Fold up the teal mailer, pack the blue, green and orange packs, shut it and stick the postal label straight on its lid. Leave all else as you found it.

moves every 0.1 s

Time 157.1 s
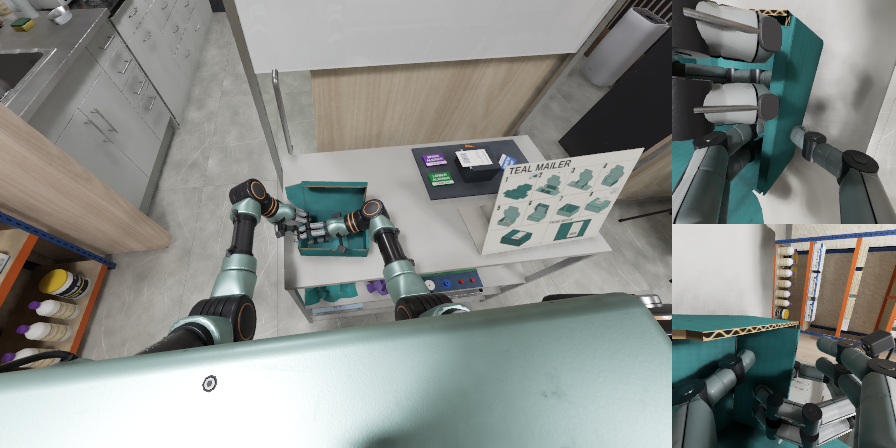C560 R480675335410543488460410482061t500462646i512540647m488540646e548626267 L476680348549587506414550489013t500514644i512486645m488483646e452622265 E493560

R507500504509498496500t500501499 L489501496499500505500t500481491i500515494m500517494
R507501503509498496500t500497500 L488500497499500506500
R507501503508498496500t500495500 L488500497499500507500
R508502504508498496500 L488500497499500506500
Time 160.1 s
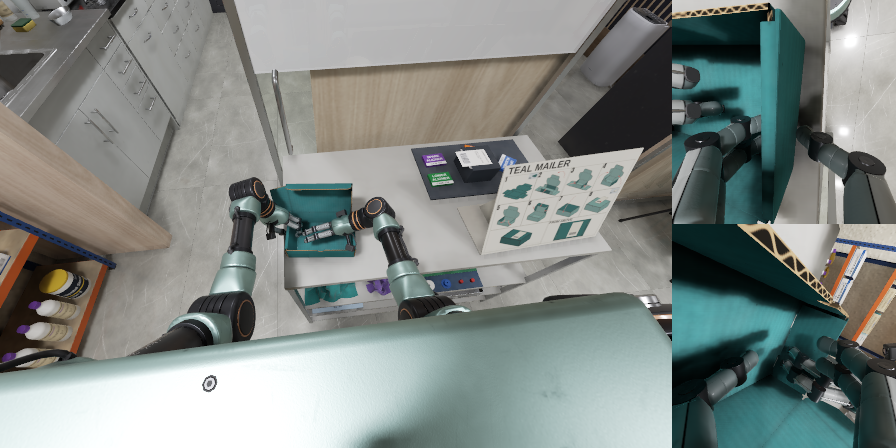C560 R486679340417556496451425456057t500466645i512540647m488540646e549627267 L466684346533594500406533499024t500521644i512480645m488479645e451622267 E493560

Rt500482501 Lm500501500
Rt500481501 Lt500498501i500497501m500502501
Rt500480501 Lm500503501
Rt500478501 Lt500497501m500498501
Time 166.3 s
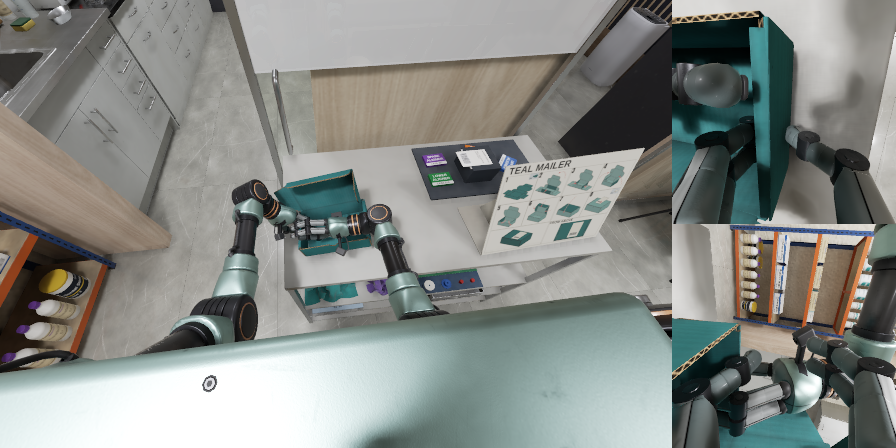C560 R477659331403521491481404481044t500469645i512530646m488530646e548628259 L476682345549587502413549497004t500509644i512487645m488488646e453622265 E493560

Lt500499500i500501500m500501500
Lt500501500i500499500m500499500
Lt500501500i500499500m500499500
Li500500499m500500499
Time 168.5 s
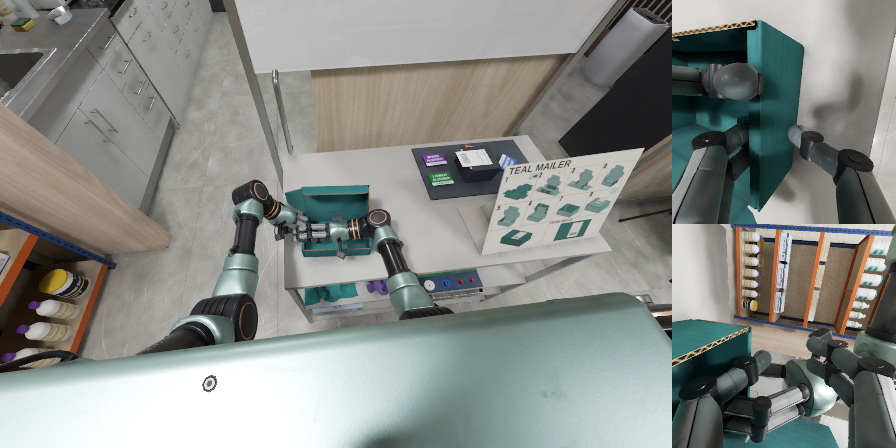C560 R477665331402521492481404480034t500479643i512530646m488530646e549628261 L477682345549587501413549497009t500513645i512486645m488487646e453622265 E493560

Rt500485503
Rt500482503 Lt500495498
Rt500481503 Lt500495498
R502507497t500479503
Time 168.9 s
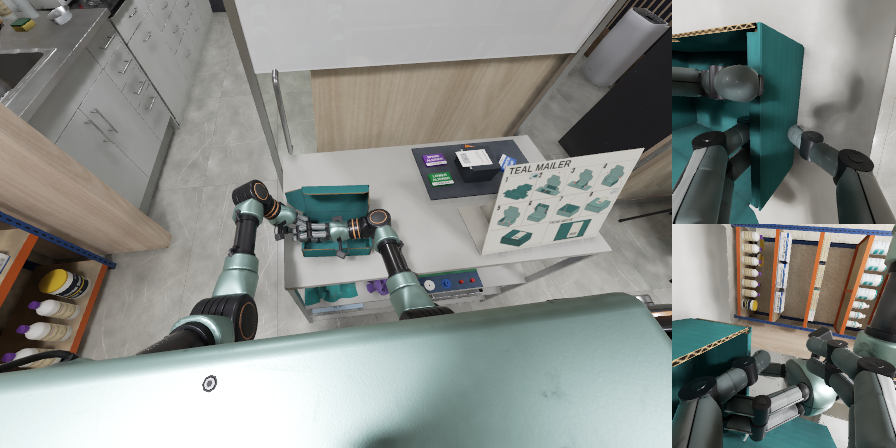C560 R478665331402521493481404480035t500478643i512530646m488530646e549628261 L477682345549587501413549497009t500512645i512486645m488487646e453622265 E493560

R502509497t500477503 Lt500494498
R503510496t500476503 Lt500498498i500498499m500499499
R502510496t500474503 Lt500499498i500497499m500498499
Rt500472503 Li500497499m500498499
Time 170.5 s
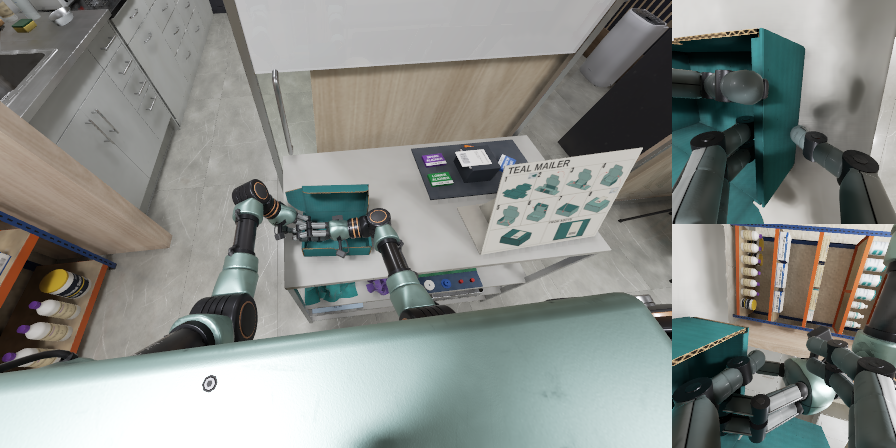C560 R477664332402520493482404479040t500473644i512530646m488530646e549628263 L476682346549587502413549497014t500515644i512484645m488483646e452622267 E493560

Rt500462499 Lt500503501i500498501
Lt500502501
Rt500462499
L500496501t500502500i500498500m500498500
R502511497498499499500t500461499 L499480502500500497500t500502500
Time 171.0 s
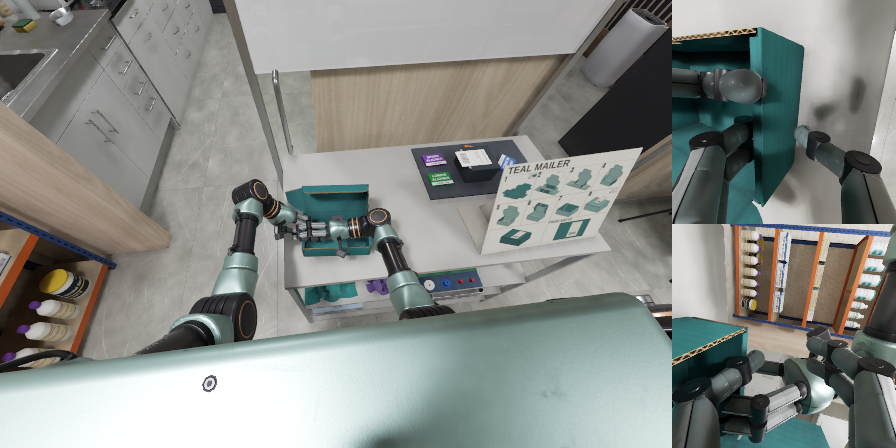C560 R477664332402520493482404479041t500472644i512530646m488530646e549628263 L476681346549587502413549497020t500519645i512482646m488482646e452622267 E493560

R502509497 L498463502499499495500t500505500i500495500m500496500
L494463501497497494500t500509500i500491500m500491500
R502511497 L491473501495494494500
L487485502492491494500
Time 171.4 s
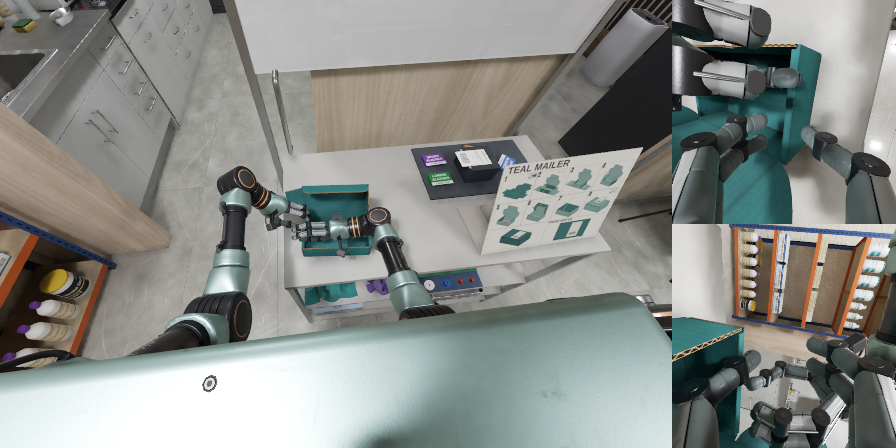C560 R477663332402520492482404480044t500469645i512530646m488530646e549628263 L475668347555584502416554493033t500526645i512476646m488476646e449622267 E493560

Rt500466498 L485494501490488494500
L483498501488487494500
Rt500467499 L483499501488487493500
Rt500468499 L483499501489487494500
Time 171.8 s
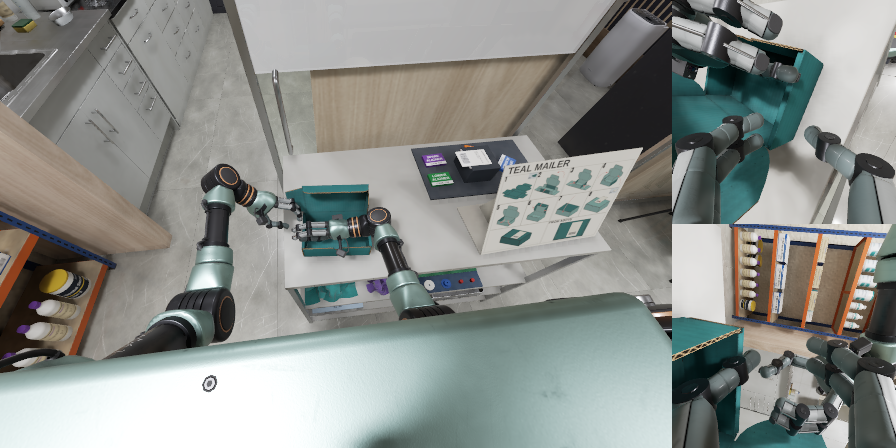C560 R477663332402520492482404480045t500468645i512530646m488530646e549628263 L468665347563578499427559467040t500529645i512472646m488472646e441621269 E493560

L483499501489487494500
Rt500469499 L483499501489487494500
Rt500470499 L483499501488487494500
L483499500488486494500
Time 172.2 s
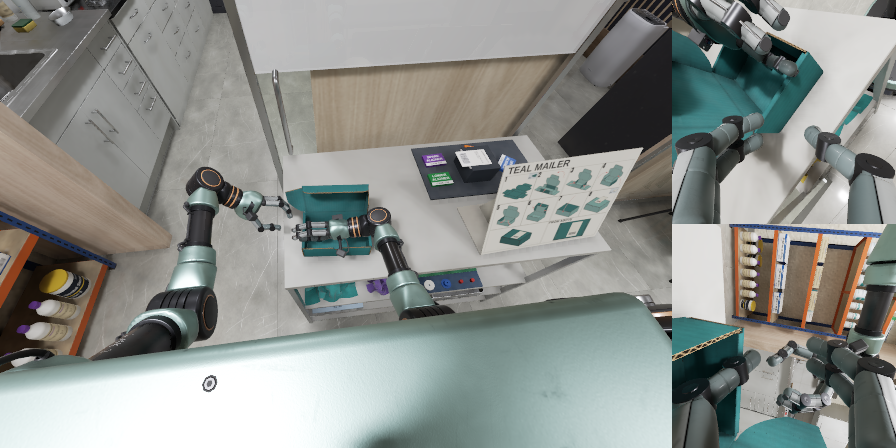C560 R477663332402520492482404480045t500468645i512530646m488530646e549628263 L461665347570572500441557444040t500529645i512472646m488472646e433620269 E493560

L484499501489486494500
Rt500471500 L485499502489487494500
L487499504489487494500
Rt500472500 L489499507489487494500
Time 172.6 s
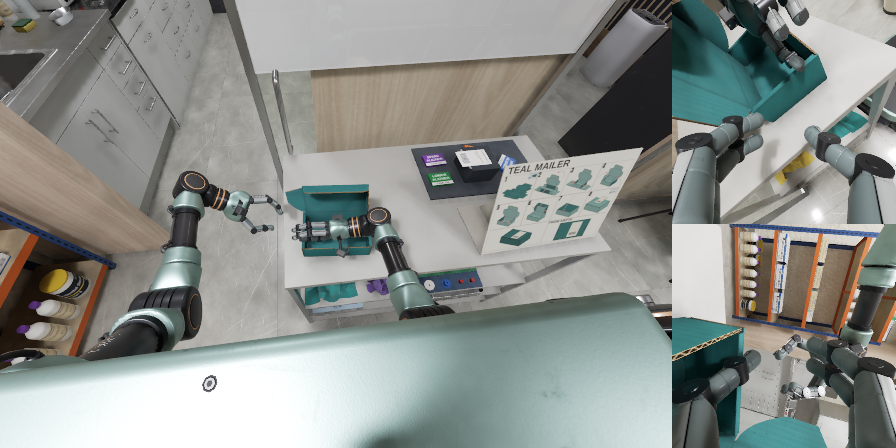C560 R477663332402520492482404480044t500469645i512530646m488530646e549628263 L454664348576565503459551424040t500529645i512472646m488472646e427619269 E493560

Rt500472500 L491498510489487494500
Rt500473500 L494497514489487494500
L498497517489486493500
L499497520489486493500
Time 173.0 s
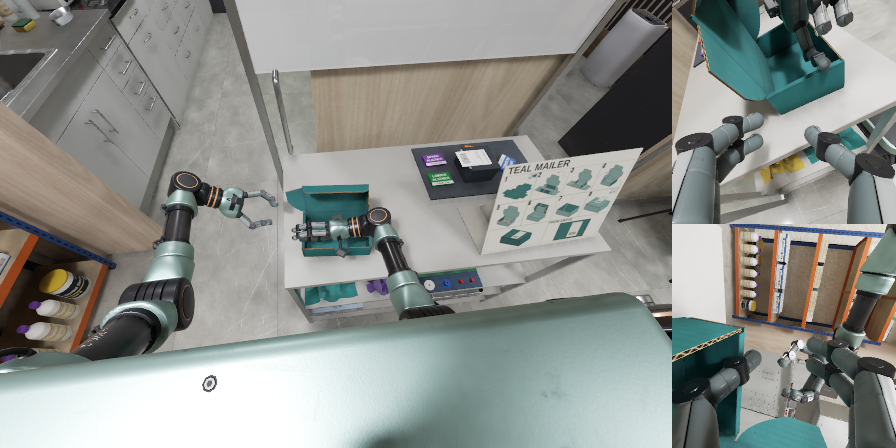C560 R477663332402520492482404480044t500469645i512530646m488530646e549628263 L452663353581559508481540410040t500529645i512472646m488472646e424616273 E493560

Rt500474500 L500497520490487493500
L500497520490487494500
L500497520489486494500
Rt500474501 L501497520489486493500
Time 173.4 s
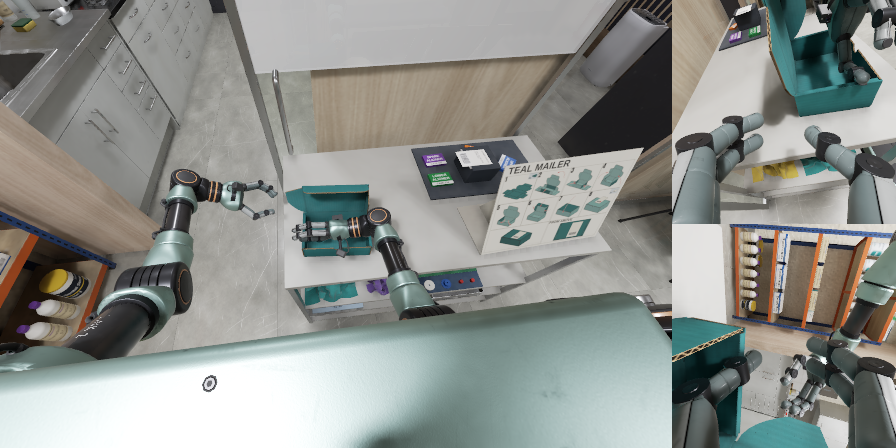C560 R477663332402520492482404480043t500470645i512530646m488530646e549628263 L451661362584552516503526403040t500529645i512472646m488472646e423611279 E493560

L501497519490486493500
L501497519490486493500
Rt500474501 L503498518490487494500
L512500513493492496500
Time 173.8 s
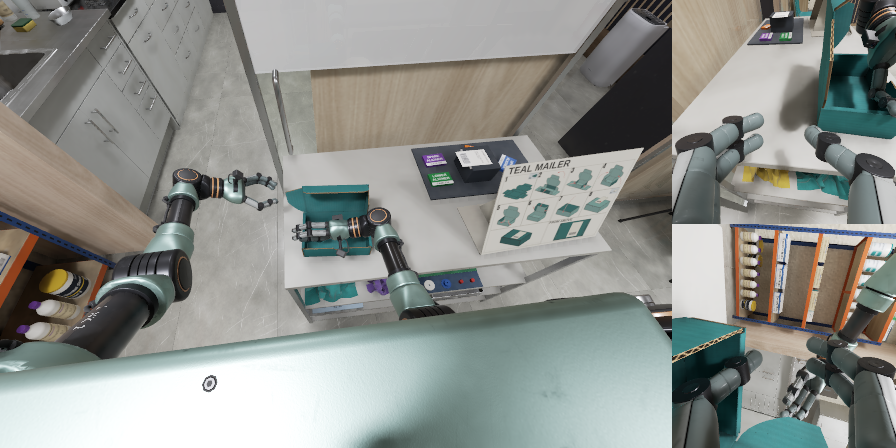C560 R477663332402520492482404480043t500470645i512530646m488530646e549628263 L452660370585547525524509403040t500529645i512472646m488472646e424608283 E493560

L521502509497496498500
Rt500474501 L527504505
L529505502
L519502492502504500500
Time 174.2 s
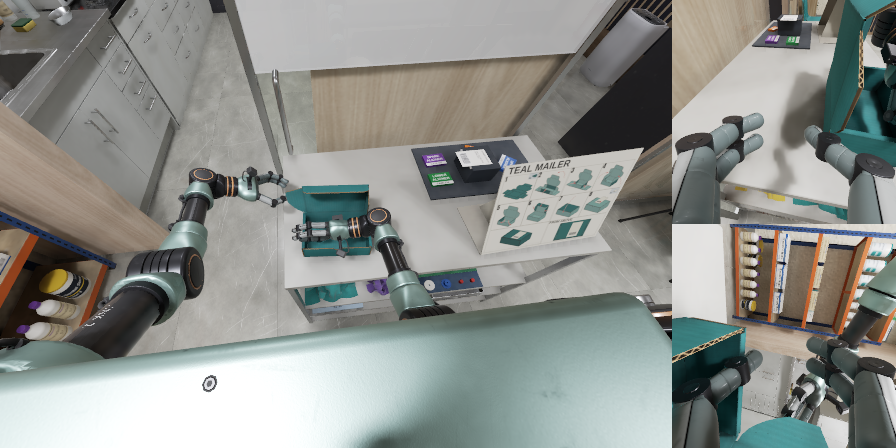C560 R477663332402520492482404480043t500470645i512530646m488530646e549628262 L461661373585546527527506404040t500529645i512472646m488472646e430609284 E493560

L509500481504508500500
Rt500475501 L503499476505509500500
L504499476504509499500
L508499478502511499500
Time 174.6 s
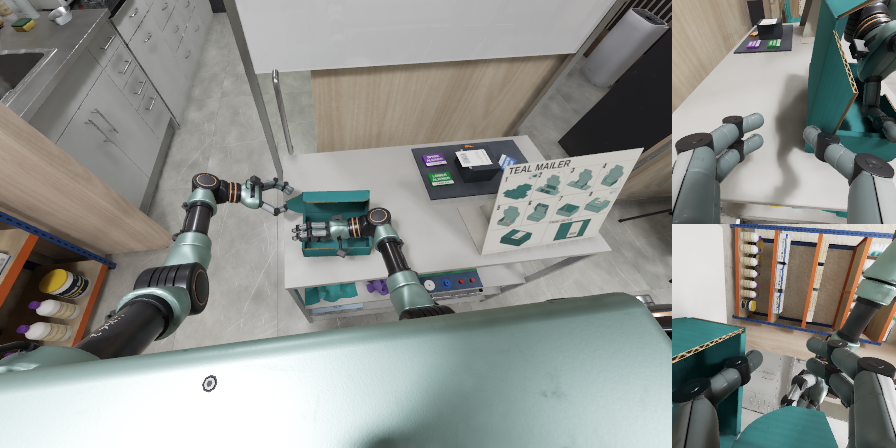C560 R478663332402520492482404480042t500470645i512530646m488530646e549628262 L466661364588544519516512402039t500528645i512472646m488472646e430614278 E493560

L512499481500512500500
L509499488499508500500t500503501
L504499495499503500500t500504501
L501500499t500505501
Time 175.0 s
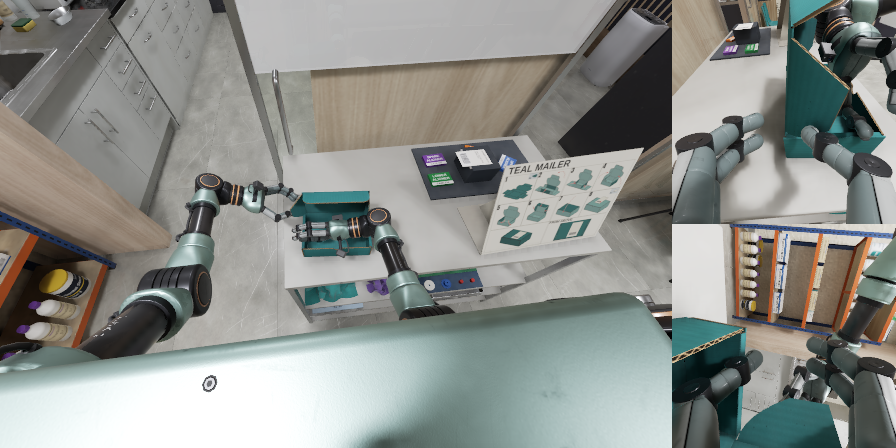C560 R477664332402520492482404480042t500470645i512530646m488530646e549628262 L469661358589544509504512401037t500526645i512472646m488472646e431614278 E493560

Lt500506501
L502500500499500500500t500507501
L508497499497500500500t500507502
L515495498494500500500t500507502
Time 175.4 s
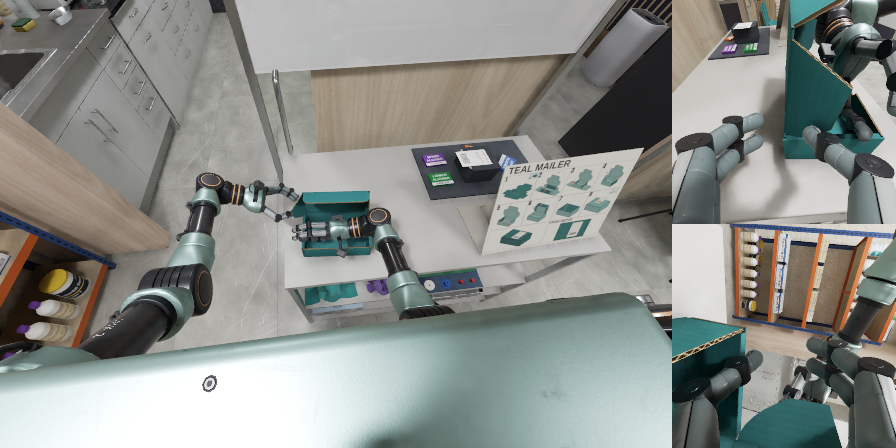C560 R478664332402520492482404480042t500470645i512530646m488530646e549628262 L469661358589544508504511401038t500527645i512472646m488472646e432614278 E493560

L519493500490500500500
Rt500475501 L520493503487499499500t500499500i500502500m500503500
Rt500475502 L517495505489497500500t500495499i500503500m500502500
L513497505491495500500t500488497i500507499m500507499
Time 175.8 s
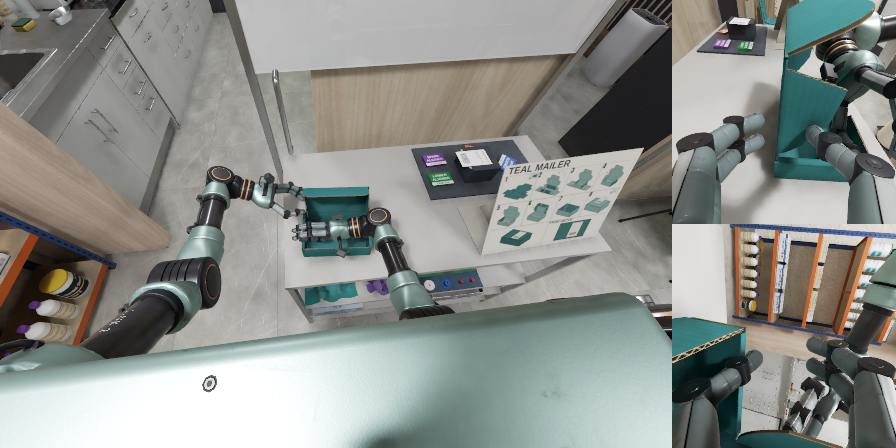C560 R478664332402520492482404480042t500470645i512530646m488530646e549628262 L476659358590544502505496400041t500531646i512473646m488473646e436612281 E493560

L511497505492494500500t500481494i500513497m500512497
L511497505492494501500t500481493i500514496m500514496
L510499507491494502500t500482493i500514495m500514496
L510500509491494502500t500491497i500508498m500508498
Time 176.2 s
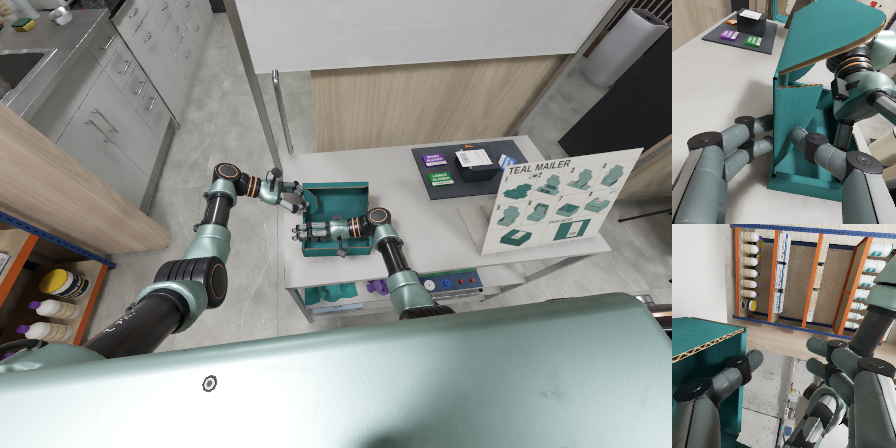C560 R478664332402520492482404480042t500471646i512530646m488530646e549628263 L481658361589546504514482403009t500512640i512486643m488485643e439612282 E493560

L509500511491494502500t500491498i500507499m500508498
Rt500474500 L509500511491494502500t500492498i500506499m500508498
L508500510491495502500t500492498i500507499m500509498
L506501510492496502500t500491497i500508498m500510498
